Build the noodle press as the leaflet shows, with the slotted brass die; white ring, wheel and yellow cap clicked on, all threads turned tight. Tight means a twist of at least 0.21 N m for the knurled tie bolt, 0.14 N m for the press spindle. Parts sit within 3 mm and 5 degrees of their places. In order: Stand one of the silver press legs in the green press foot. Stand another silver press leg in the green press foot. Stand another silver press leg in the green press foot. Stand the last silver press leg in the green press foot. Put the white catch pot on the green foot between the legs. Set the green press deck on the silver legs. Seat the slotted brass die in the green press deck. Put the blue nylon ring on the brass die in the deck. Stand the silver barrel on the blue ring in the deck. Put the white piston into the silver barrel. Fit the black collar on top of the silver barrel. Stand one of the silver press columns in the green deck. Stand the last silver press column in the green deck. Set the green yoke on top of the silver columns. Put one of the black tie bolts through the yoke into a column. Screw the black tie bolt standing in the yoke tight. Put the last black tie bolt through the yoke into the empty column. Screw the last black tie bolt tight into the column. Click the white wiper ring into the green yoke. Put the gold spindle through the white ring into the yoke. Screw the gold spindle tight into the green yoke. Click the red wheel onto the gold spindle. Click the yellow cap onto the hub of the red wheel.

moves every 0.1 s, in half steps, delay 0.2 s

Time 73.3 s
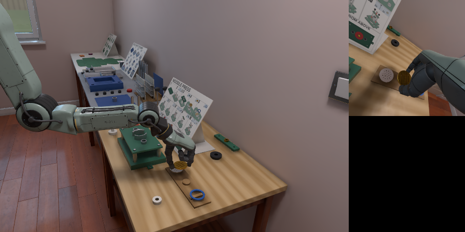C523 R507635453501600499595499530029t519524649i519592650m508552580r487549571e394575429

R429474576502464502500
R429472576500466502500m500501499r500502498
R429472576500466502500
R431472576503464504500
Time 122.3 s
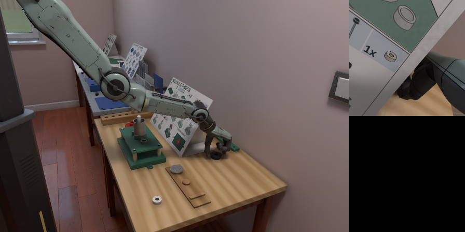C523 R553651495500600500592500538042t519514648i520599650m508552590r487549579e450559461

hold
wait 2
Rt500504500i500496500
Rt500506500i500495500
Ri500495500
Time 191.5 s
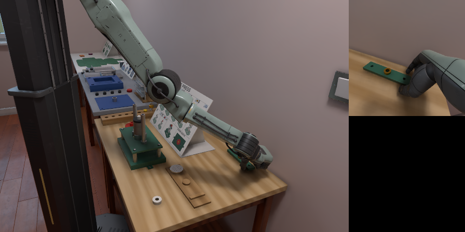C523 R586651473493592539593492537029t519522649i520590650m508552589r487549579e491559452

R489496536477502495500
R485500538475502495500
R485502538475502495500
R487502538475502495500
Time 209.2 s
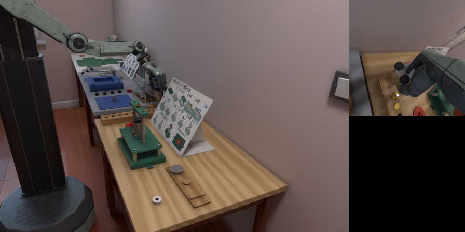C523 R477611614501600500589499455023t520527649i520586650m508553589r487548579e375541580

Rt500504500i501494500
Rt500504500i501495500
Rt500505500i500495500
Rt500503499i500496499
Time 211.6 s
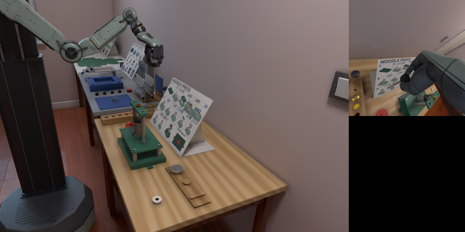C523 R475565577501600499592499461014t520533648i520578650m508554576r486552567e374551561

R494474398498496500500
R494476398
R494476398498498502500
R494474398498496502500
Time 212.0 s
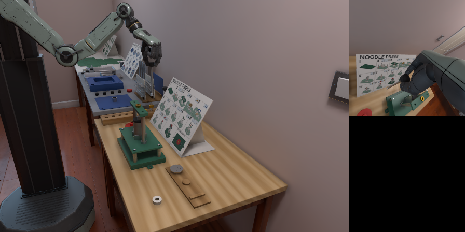C523 R473559551500600499593499464014t520533648i520578650m508554576r486552567e374553547

R494474398
R494476398498498500500
R492476398498496500500
R492476398
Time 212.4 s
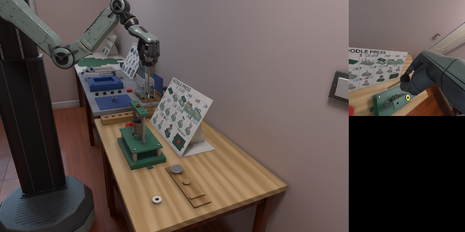C523 R471554528499600498594500466014t520533648i520578650m508554576r486552567e376552535

R494476396500498500500
R494482398498498500500
R493488406498498500500
R495498418500498500500
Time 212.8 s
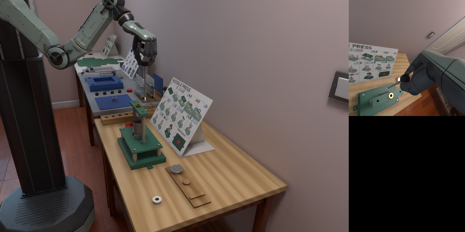C523 R470549505499600497595500468014t520533648i520578650m508554576r486552567e378549523

R497512446500498498500
R499524474
R499522492
R500512500
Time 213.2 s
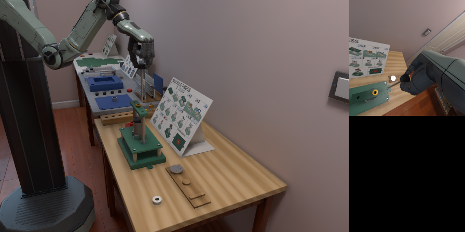C523 R469549491499600497595500470014t520533648i520578650m508554576r486552567e377548517

R500504500
hold
hold
hold
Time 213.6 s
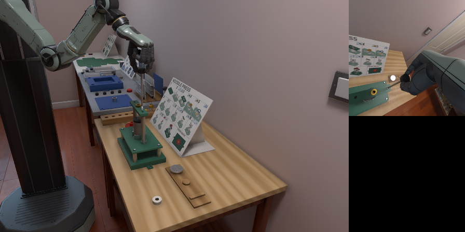C523 R469553489500600497595499470014t520533648i520578650m508554576r486552567e375550516

hold
R498502502
R498506502
R500510502498498498500
R500510500
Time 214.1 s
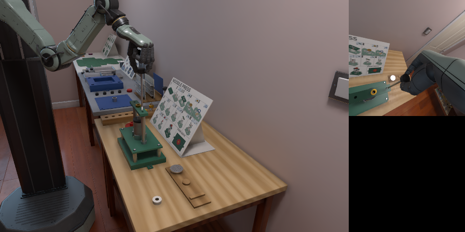C523 R469553490500600497595499470014t520533648i520578650m508554576r486552567e375550517

R498510500t500514497
R498510500
R500512500
R500512500500492500500
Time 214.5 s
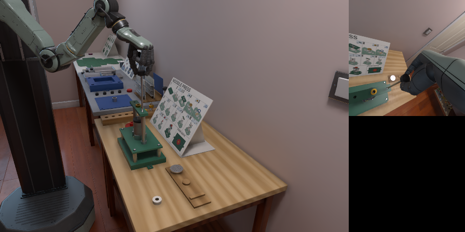C523 R469555490501600496596498471014t519533649i520578650m508554576r486552567e373552517

R500510500500478500500
R500510498500468500500
R500510498502466500500
R498506500502476500500
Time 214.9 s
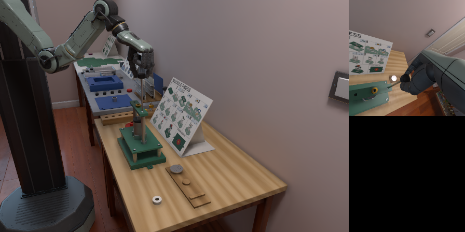C523 R469558490501600495598498482014t519533649i520578650m508554576r486552567e372552515

R498502500500490498500
hold
hold
R500502500
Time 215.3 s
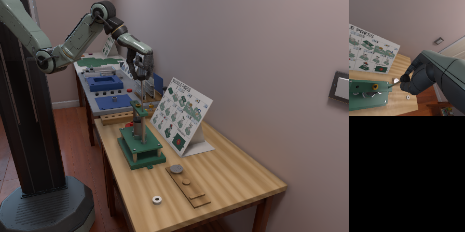C523 R469560490502600496600498496014t519533649i520578650m508554576r486552567e371552514

R502516498
R502532498
R500548500
R500560500
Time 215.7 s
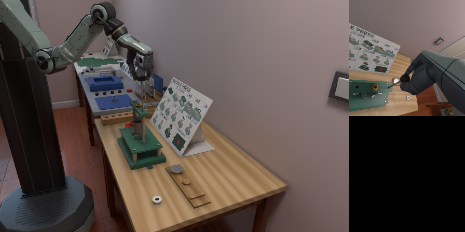C523 R469562489502600496600498496014t519533649i520578650m508554576r486552567e370553514

R500568500500500500500
R498574500
R498574500
R498572500
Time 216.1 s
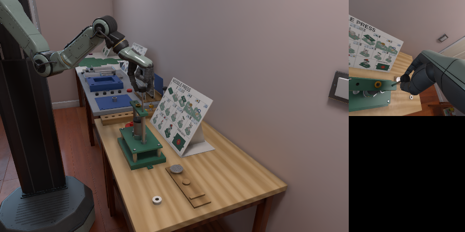C523 R469576490501600496600498496014t519533649i520578650m508554576r486552567e365558516

R498556500
R498542500
R500526500
R500518500
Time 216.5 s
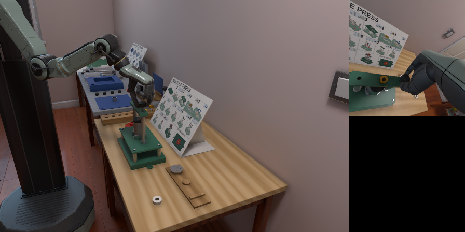C523 R469590490502600496600498496014t519533649i520578650m508554576r486552567e361561518

R500508500
hold
hold
R500502500500512500500
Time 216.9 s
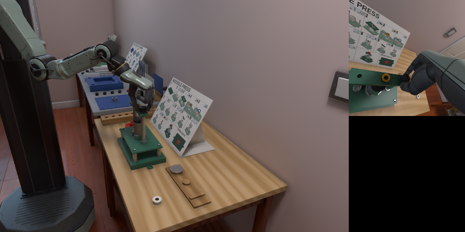C523 R469593490502600496600498496013t519534649i520578650m508554576r486552567e361561518

R500502500500524500500
R498502500500538500500
R500502500500546500500t503514497
R500502500500536500500
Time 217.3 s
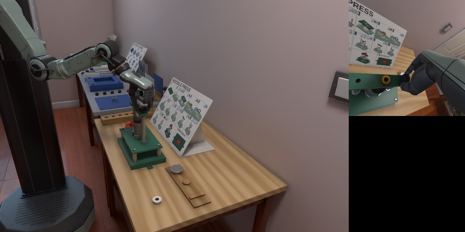C523 R469593490501600496598498479013t518534649i520578650m508554576r486552567e360562520

R500502500500518500500
hold
R500502500500502502500
hold
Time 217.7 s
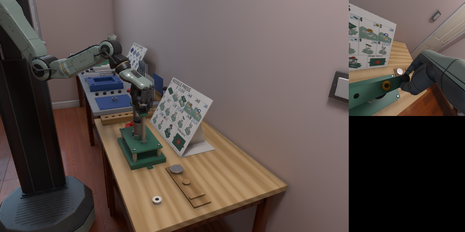C523 R469593490501600496593498463014t518534649i520578650m508554576r486552567e360562522

hold
Rt501508498i501493498m500500501r500500501
Rt500496500i500504500m500500503r500499502
Rt498496500i502504500r500499503
Rt491498500i508502500m500500503r500499503
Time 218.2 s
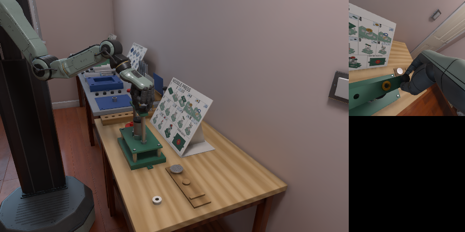C523 R469593490500600496593498462014t518533649i520579650m508554576r486552568e361562522

Rt485503500i514497500m500500503
Rt483508500i516492500r500500502
Rt489510500i510491500m500500502
Rt499511500i502490499r500500502
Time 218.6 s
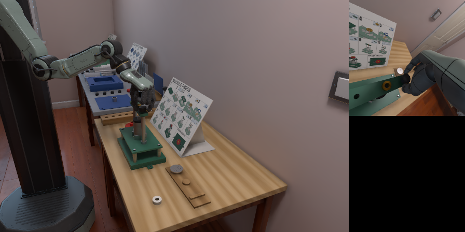C523 R469593490500600496593499462016t506532649i532580650m508554580r486551571e361562522

Rt509514499i495487497m500500501
Rt512514499i492485496m500500501
Rt513508500i493489497
Rt513508499i493490496
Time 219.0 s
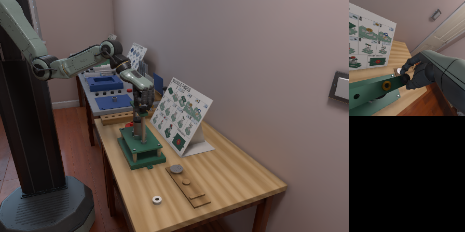C523 R469593490500600496593499462001t501542649i538570650m508554582r486551573e361562522

R498500500498500500500t514508499i493490496m500500501r500500501
Rt514509498i493489495
R498500500t513509497i493489495
Rt513510496i492488495
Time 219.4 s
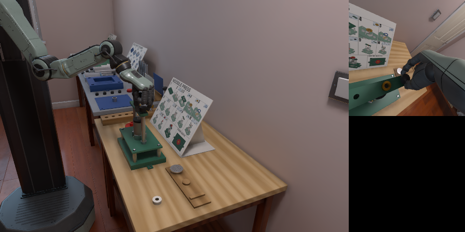C523 R469593490500600496593498462005t507540649i534573651m508554583r486551574e360562523

Rt513512496i493487495
Rt511513496i494486496
Rt509515496i497486496
Rt502498500i497501500
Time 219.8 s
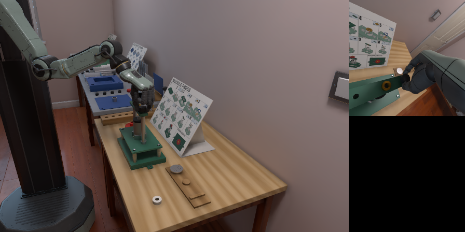C523 R469593489500600496593498462012t516535649i525577651m508554583r486551574e360562523

Rt500495499i499504499
Rt499495499
Rt494498500i505502500
Rt487502500i512498500
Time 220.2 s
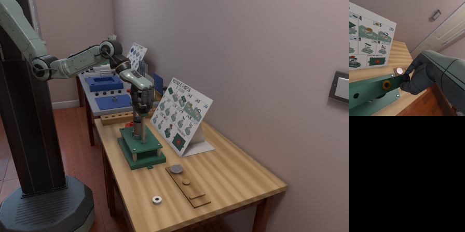C523 R469593490500600496593498462017t519531649i521581650m508554583r486551574e360562523

Rt483508500i516493500
Rt486510500i514491500
Rt495510500i506491499
Rt505512500i497488498
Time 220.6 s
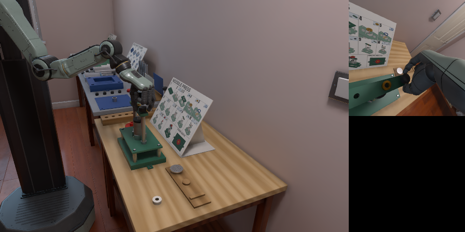C523 R469593490500600496593498462013t503534649i536577650m508554583r486551574e360562523

Rt511514499i492486496
Rt513509500
Rt513508500i493489497
Rt513508499i493489496
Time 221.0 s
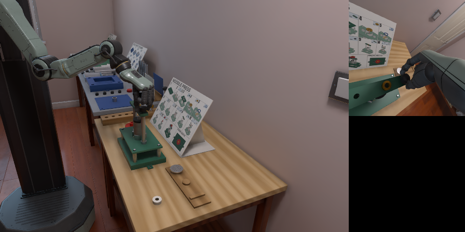C523 R469593490500600496593498462001t502542649i538571650m508554583r486551574e360562523

Rt513509498i492489496
Rt513510497i492489495
Rt513511496i492489495
Rt513512496i493488495
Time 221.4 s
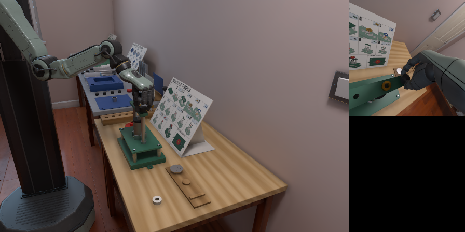C523 R469593490500600496593498462006t507539650i534573651m508554583r486551574e360562523

Rt512514495i494486495
Rt510515495
Rt503499499i497500499
Rt501497500i499503500
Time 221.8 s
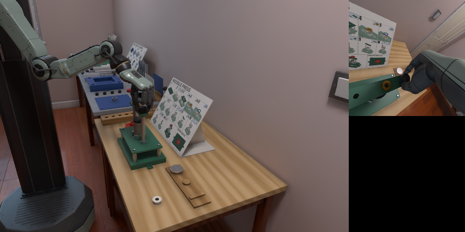C523 R469594489500600496593498462013t517534649i523578650m508554583r486551574e360562523

Rt500496500i499505500
R500498500t497497500i503503500
Rt490500500i509500500
Rt484505500i515494500
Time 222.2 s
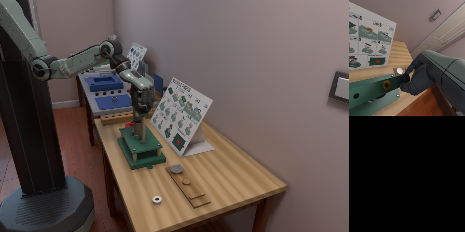C523 R469593490500600496593498462019t518530649i521582650m508554583r486551574e360562523

Rt484510500i515491500
Rt491510500i509491500
Rt501512499i500490498
Rt510514499i494487497
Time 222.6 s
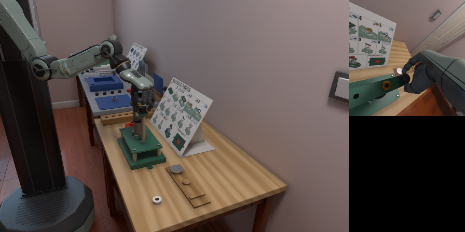C523 R469593490500600496593498462010t500536649i538575651m508554583r486551574e360562523

Rt512514499i492485496
Rt513508500i493489497
Rt513507499i492489496
Rt514508498i492489495
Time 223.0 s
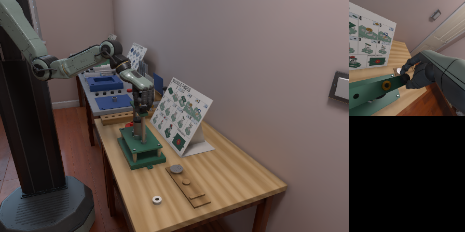C523 R469593490500600496593498462001t502542649i538571651m508554583r486551574e360562523

Rt514509498i493489495
Rt514511497i493488495
Rt514512496i493488495
Rt513513496i493487495
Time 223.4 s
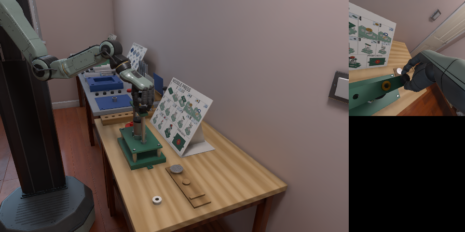C523 R469593489500600496593498462008t508537649i532575651m508554583r486551574e360562523

Rt512514495i495486495
Ri497485496
Rt502498500i497502500
Rt501496500i499505500
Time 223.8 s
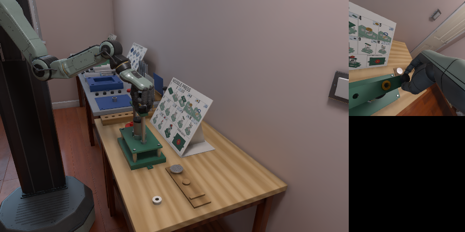C523 R469594489500600496593498462013t517534649i522578650m508554583r486551574e360562523

Rt499496500i501504500
Rt494499500i507502500
Rt486503500i513497500
Rt483508500i516492500
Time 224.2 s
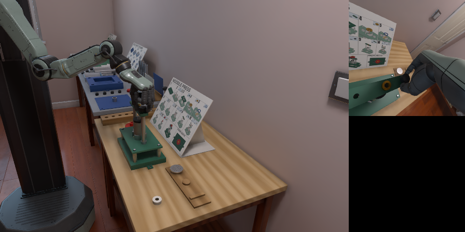C523 R469593490500600496593498462019t518530649i522582651m508554583r486551574e360562523

Rt487510499i512490499
Rt497511500i503490499
Rt507513499i496488497
Rt512514499i492486496
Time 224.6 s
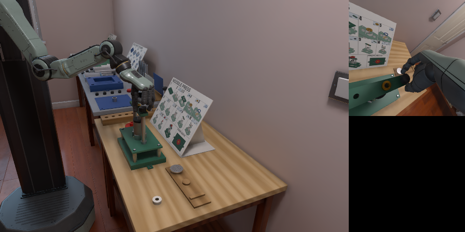C523 R469593490500600496593498462007t499538649i539573650m508554583r486551574e360562523

Rt513508500i492489497
Rt513508500
Rt513508499i493489496
Rt512510498i493488495
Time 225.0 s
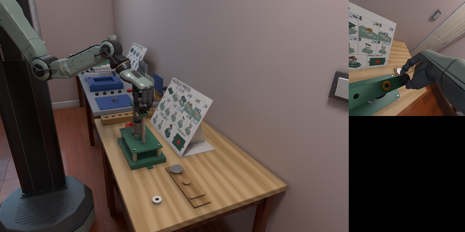C523 R469593490500600496593498462003t504541649i536572651m508554583r486551574e360562523

Rt513510497i492488495
Rt514511496i493488495
Rt514513496i493487495
Rt513514496i495486495
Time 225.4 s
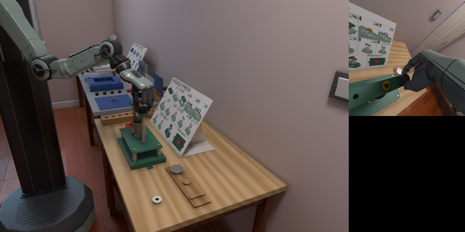C523 R469593489500600496593498462009t509536649i530575651m508554583r486551574e360562523

Ri497486495
Rt503499499i497501499
Rt501497499i498504499
Rt500496500i499504500
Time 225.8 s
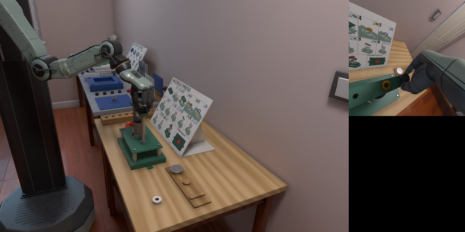C523 R469593489500600496593498462013t518534649i522578650m508554583r486551574e360562523

Rt496498500i504503500
Rt489501500i511499500
Rt484506500i516494500
Rt485510500i515491500
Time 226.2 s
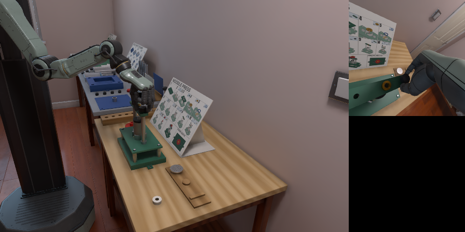C523 R469593490500600496593498462019t515530649i523582650m508554583r486551574e360562523

Rt493510500i507491500
Rt503512499i498489498
Rt511514499i493486497
Rt512513499i492486496
